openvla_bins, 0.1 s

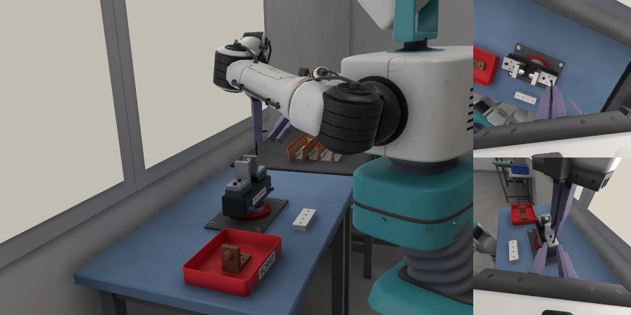R 118 -58 1293, -58 74 -35, -66 -17 73, 24. L 60 -57 1249, 5 96 28, -11 -27 96, 4. Base. Camera 1355, -6 -96 -27

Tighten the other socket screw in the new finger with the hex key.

128 128 128 128 128 128 47 128 129 128 127 106 122 1 128 128 128
